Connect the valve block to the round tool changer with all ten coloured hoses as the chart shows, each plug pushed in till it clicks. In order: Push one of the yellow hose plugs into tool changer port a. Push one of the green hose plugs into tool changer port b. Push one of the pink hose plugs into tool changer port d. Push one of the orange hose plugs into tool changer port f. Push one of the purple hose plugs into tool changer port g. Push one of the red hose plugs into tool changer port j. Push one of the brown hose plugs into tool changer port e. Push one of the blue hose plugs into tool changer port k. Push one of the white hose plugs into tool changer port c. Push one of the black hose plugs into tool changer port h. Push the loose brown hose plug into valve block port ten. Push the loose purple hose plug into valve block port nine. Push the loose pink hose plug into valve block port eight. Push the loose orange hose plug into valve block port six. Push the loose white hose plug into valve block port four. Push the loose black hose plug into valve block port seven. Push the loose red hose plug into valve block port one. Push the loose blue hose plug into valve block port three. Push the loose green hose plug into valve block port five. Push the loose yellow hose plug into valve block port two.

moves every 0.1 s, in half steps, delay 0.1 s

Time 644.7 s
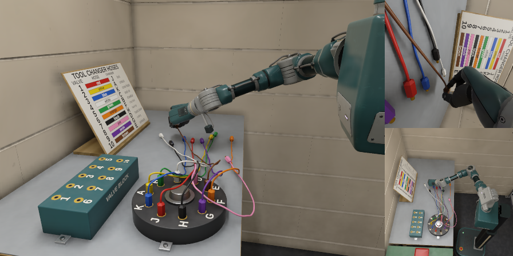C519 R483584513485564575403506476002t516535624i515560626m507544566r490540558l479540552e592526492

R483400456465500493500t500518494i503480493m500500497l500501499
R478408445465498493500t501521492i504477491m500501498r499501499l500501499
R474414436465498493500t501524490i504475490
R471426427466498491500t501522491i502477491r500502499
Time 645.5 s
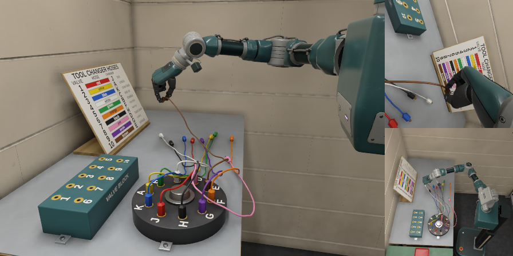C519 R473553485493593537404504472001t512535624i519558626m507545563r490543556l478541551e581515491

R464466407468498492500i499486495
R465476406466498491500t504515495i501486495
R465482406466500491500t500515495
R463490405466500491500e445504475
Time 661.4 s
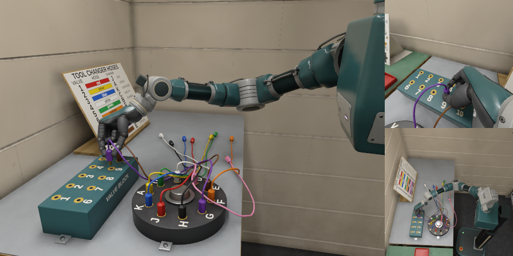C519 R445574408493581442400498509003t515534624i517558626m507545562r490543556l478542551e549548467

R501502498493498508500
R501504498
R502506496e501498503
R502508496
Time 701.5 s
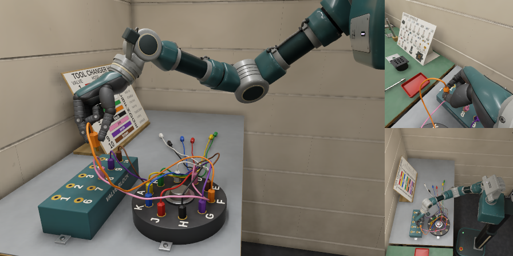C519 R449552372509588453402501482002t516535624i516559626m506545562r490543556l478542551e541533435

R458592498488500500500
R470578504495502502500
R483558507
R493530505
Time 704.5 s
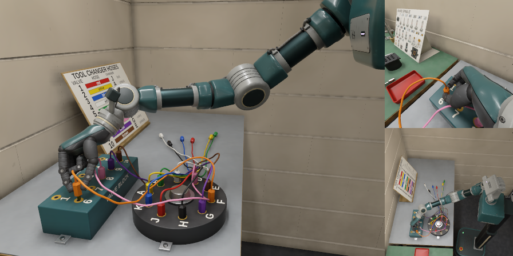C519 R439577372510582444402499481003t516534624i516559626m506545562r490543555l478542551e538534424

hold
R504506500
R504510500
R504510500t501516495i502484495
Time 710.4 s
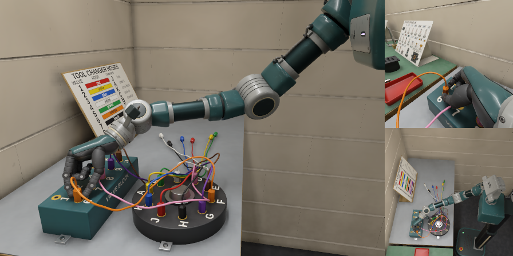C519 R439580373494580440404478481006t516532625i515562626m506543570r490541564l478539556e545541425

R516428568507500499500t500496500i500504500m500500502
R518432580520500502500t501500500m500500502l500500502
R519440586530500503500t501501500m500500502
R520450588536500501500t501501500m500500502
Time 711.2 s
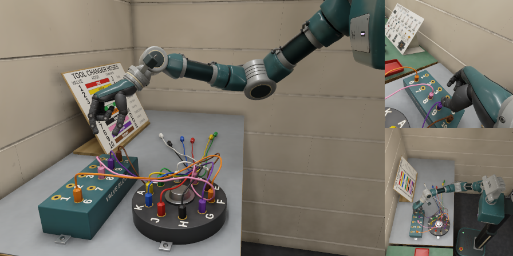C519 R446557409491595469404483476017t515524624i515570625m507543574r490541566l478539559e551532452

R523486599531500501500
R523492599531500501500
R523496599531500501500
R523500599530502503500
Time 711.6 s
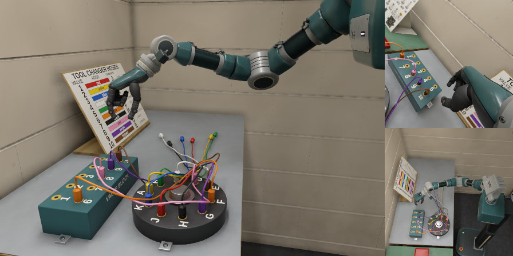C519 R451554433489599493404488474017t515525624i515570625m507543574r490541566l478539560e557527463

R525504600530502503500
R526510598532500504500
R524514597533500502500
R524520597533502502500e532482529
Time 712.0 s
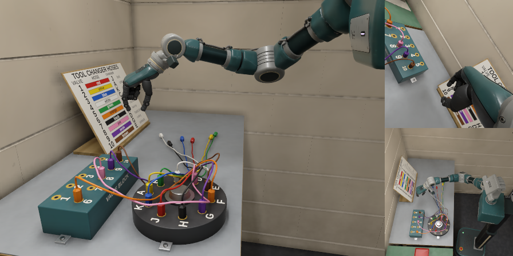C519 R456555456487598516404492472017t515525624i515570625m507543574r490541566l478539560e565523471

R523524597532502504500
R523530597532502504500
R524536595535502503500
R524542590537502504500
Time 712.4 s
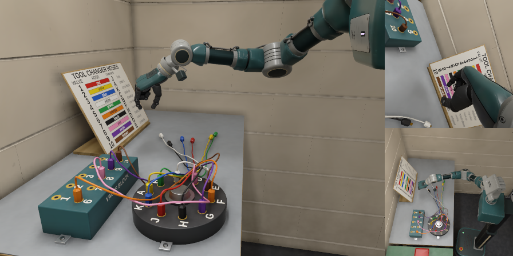C519 R461560479486591539404497472017t515525624i515570625m507543574r490541566l478539560e572520476

R524548586538502505500
R520554577539500503500
R517560566539500503500
R513566552538502505500
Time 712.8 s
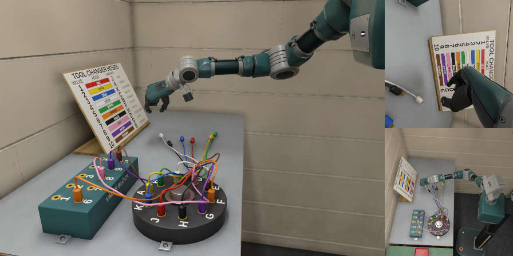C519 R466572502484574566404503473017t515525624i515570625m507543574r490541566l478539560e578524476

R511570538536502506500
R508564523523502503500
R504552509512500502500
R504530502
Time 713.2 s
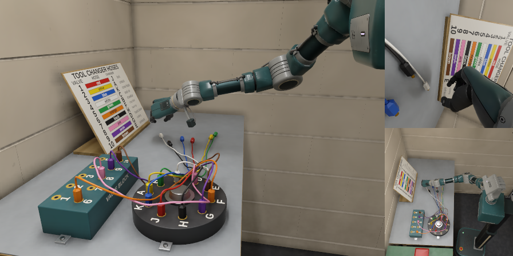C519 R467586510484558580403507476017t515525624i515570625m507543574r490541566l478539560e577532469

hold
hold
hold
hold
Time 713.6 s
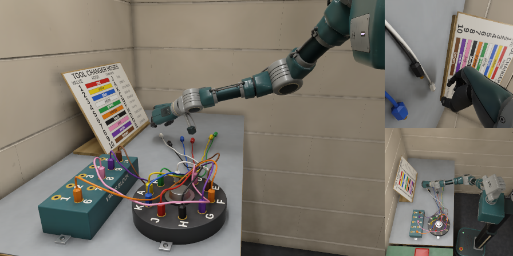C519 R468588511483557581403507475017t515525624i515570625m507543574r490541566l478539560e577533468

R499498497
R499500497
R502512496
R502526496
R503536495
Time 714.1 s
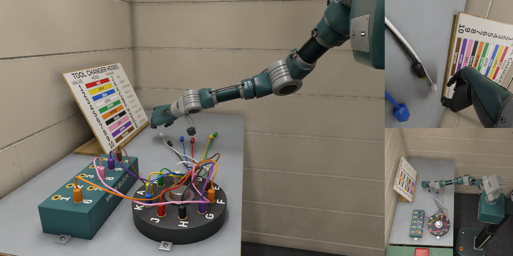C519 R468590511483557580403507475017t515525624i515570625m507543574r490541566l478539560e577533468

R502538496
R504538497
R504534497
R505520496
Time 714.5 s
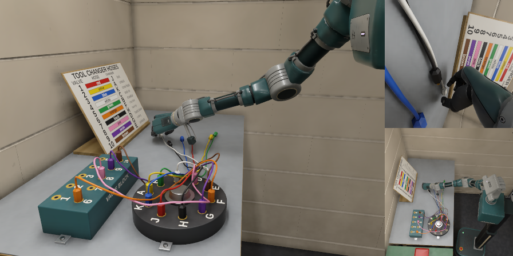C519 R468599511483557580403507475017t515525624i515570625m507543574r490541566l478539560e575537463

R504506497
hold
hold
Rt500502500i501497500
Rt500504500i501495500
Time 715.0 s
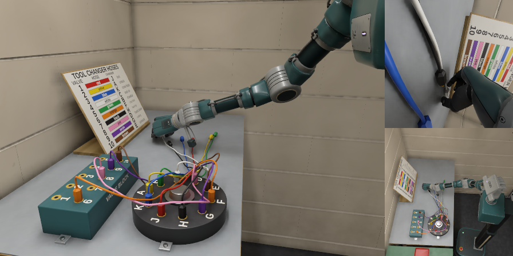C519 R468600510483557581403506475016t515525624i514569625m507543574r490541566l478539560e574538462

hold
Rt500504500i501494500
R505504498499502497500t500504500i501494500
Ri501493499
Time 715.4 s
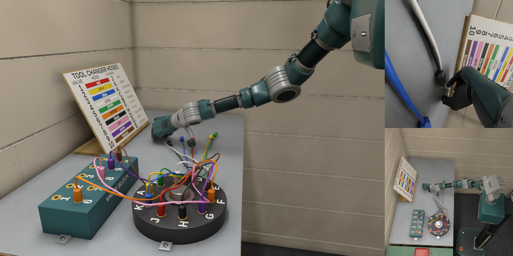C519 R467600510483557580403506475010t515530624i515567626m507543574r490541566l478539560e574538462

Rt499503500i501491499
Rt499504500
Ri501492499
Rt500504500i501492499
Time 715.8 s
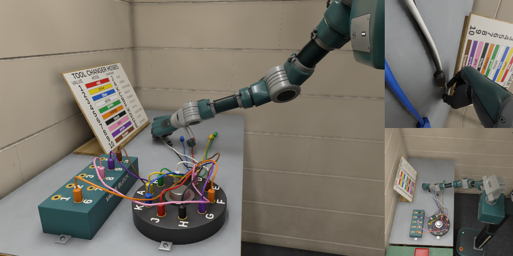C519 R467600510483557580403506476005t515533624i515564626m507543574r490541566l478539560e573538462

Rt501504499i502491498
Rt502514495i503481493m500500498r500500498l501501498
Rt503524490i505472488m500500497r500500497
Rt503526488i505471486m500500497l501500497
Rt503526488m500500497r500500497l500500497
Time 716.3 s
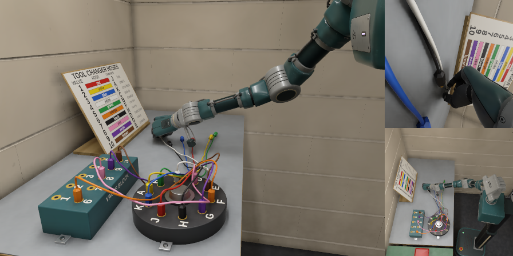C519 R468600510483557580403506476001t515536624i515560626m507544572r490541564l479539558e574538462

Rt503525489i505471487m500500497r500500497
R506504497m500500497l500500498
R505478496m500500497r500500497l501501498
R501444494498500499500
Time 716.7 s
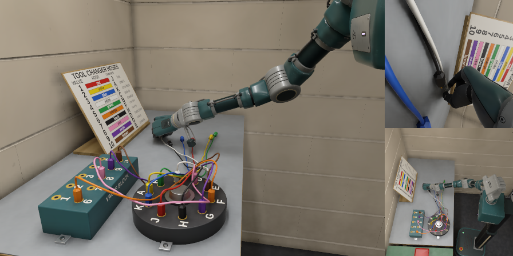C519 R468600510484557580403506476000t516537624i516560626m507544568r491540561l479539555e575537463

R494410485488504498500t501518493i504480492m500500497r499501497l500501498
R489398474475508496500t500510497i502488496m500500497r499501497l500500498
R484394462469510494500t500513496i502486495m500500497l500500498e488444543
R482400449465512493500t501516494i502483493m500501498r500501498l500501499
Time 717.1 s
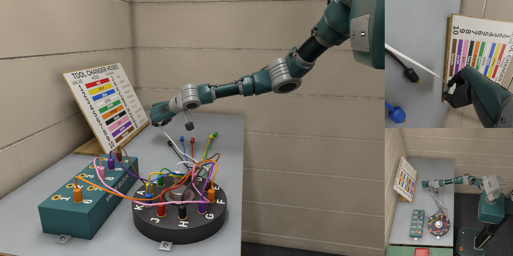C519 R466582507488567573402505479000t516536624i517558625m507544564r490541557l479541552e576528472

R476406439463512493500t502520492i503481492
R473414428463512496500t502522491i503478491r500502499
R472422421465512497500t503525489i504476489
R470430418465512497500t503525489i502475488
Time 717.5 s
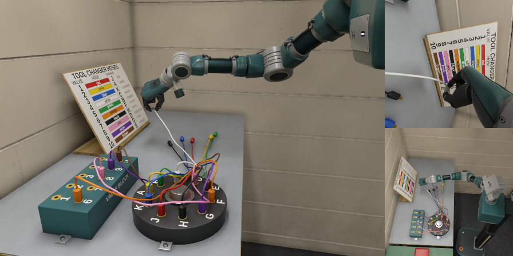C519 R461563492496584554401504486000t514537623i522557626m507545563r490543556l478542551e568522473

R467440414465512497500t507521491i498478489
R467450409465512497500t509514495i501486494m500500499l500500499
R467460405467510498500t508511496i501490496
R466468404466510500500
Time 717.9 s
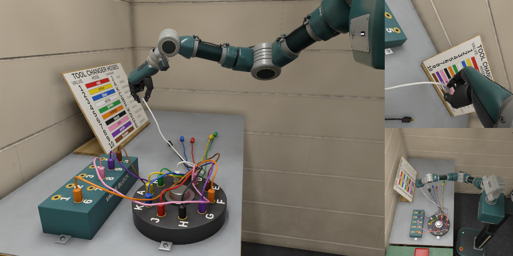C519 R455553475501594533400503493001t513536624i516558625m507545563r490543556l478542551e560521469

R467476402466512500500t502512496
R468482400466512500500t500512496
R465490401465512501500
R467500402464512503500e468510458
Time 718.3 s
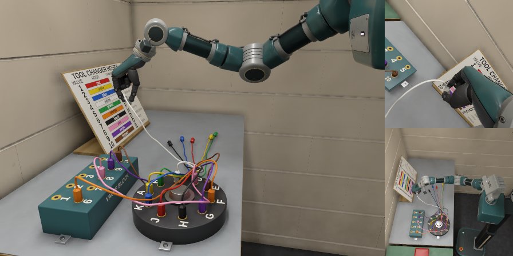C519 R446547451503600505400503501002t517535624i516560625m507545562r490543556l478542550e547522458

R467510405465512506500
R470518409465512506500
R473526415463512505500
R477534421465512506500
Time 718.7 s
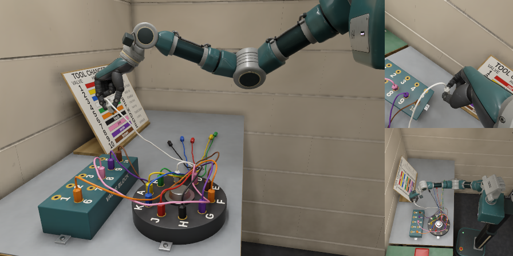C519 R440549432499598481400501509002t517535624i516560625m507545562r490543556l478542550e544525451

R480546432465512506500
R484554441466512509500t499512496
R487564452468512508500t499513496i502486496
R491570463471510507500t500516494i503483494m500500501l500500501
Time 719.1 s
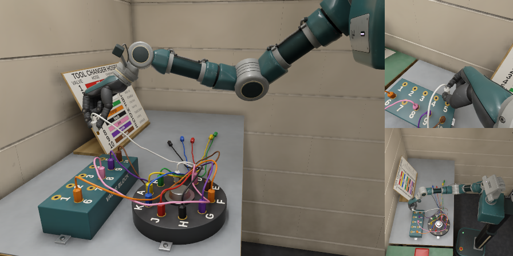C519 R434561415491588453402500519002t516535624i516560625m507545562r490543556l478542550e545535439

R495564477481506506500t501512496i502487496
R498552487t502515495i503485495
R501530494t502518494i503482493
Rt501512496i502488496l501500500
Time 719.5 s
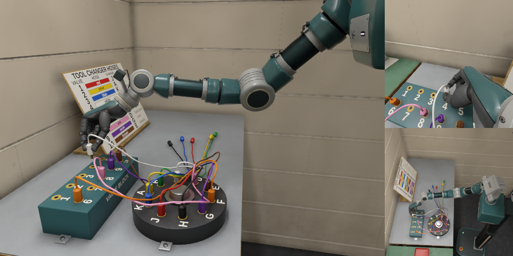C519 R432573410487582444402500522002t515535624i516560626m507545563r490543556l478542551e546538435

hold
hold
hold
hold
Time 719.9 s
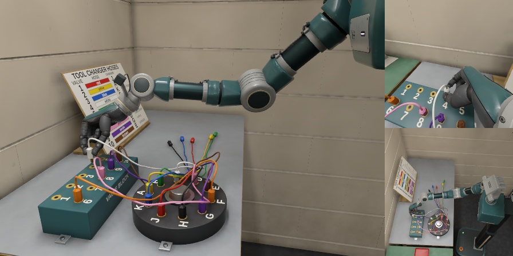C519 R433574410487582444402499522002t515535624i516560626m507545563r490543556l478542551e546538435

R503506499497502501500
R504514500494502503500
R504516497
R502512496
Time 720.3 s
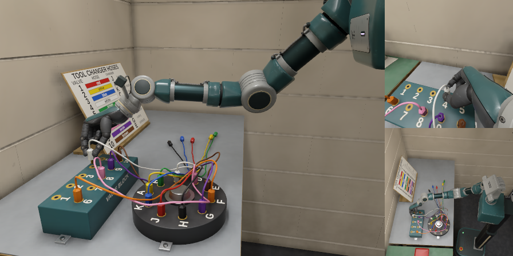C519 R433575410486580442403499523002t515535624i516560626m507545563r490543556l478542551e547539434

R502510496
R504510497
R504506497
hold
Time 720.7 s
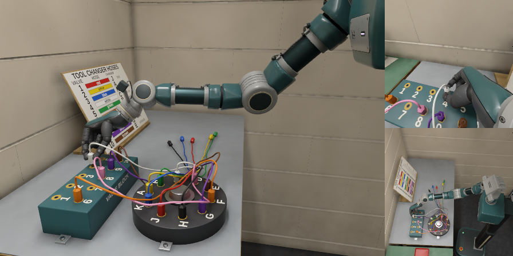C519 R433578410485580442403498523002t516535624i516560626m507545563r490543556l478542551e547539434

Rt502515495i502485494
Rt502518494i502482493
R501504498502500501500t503523490i504477490
R505510498502500508500t504529486i506471486
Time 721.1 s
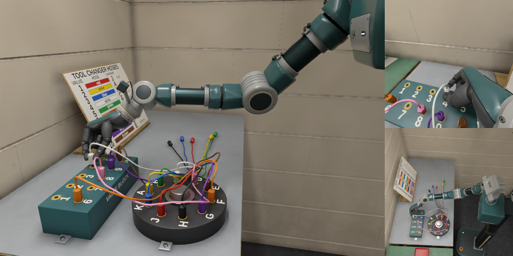C519 R433578410485580442403498523002t516535624i516559625m507545563r490543556l478542551e547539434

R510518499505502516500t504533484i507468484
R512524500506502522500i507467483
R513530498506500522500t501531485
R511532497504500514500
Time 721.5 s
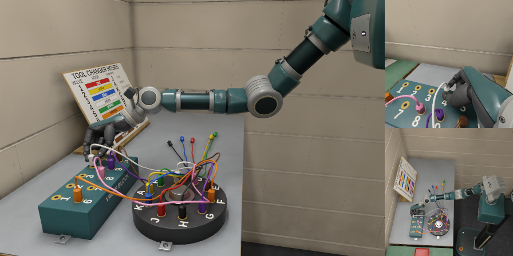C519 R433580411475579444404487524001t518537623i516560625m507545563r490543556l478542551e552543433

R510536499
R508538498
R506534497
R508532498
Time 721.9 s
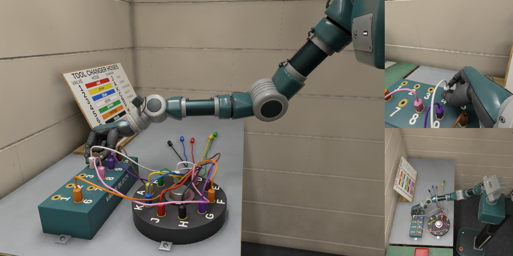C519 R433582411469577445405479524000t521538623i516560625m507545563r490543556l478542551e554545432

hold
hold
R505514496502500496500t498515494i503482493
R502502496501502498500t499500500i500499500
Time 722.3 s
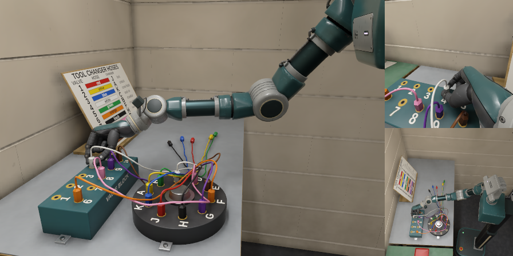C519 R434582411469577445405479524000t522538623i515560626m507545563r490543556l478542551e554545432

R501500498500502500500t500499500i500501500
R503496499
R510476510t500501500
R517454523t500500499i500501500e516494538
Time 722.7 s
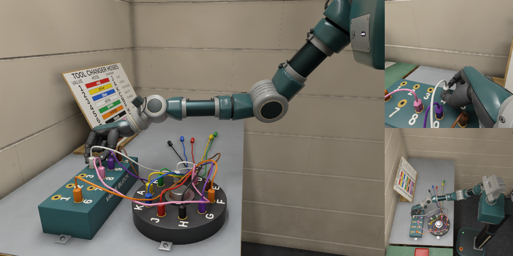C519 R434580412469577445405479524003t522535623i515563626m507545563r490543556l478542551e555546433

R528436540505498498500t498493500i500507499m500500502r500499502l500499501e520486556
R534430550512494495500t495489501i499508500m500500504r500496504l501497503e519482558
R535438553523492492500t495491501m500499504r500499505l501498505
R533450552532490488500t496495501i500502500m499499508r500499503l500499503
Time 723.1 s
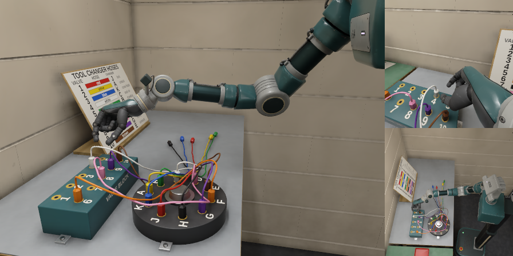C519 R440568421471581449404479521014t519528624i515569626m507545566r490541559l479539553e559544443

R533458552536490488500t497498501r500501504l500500502
R534466555536490488500t498499500m500500505l500501503
R536474559535490490500i500499500r500501503
R540480560537490491500m500500502r500500502l500500503
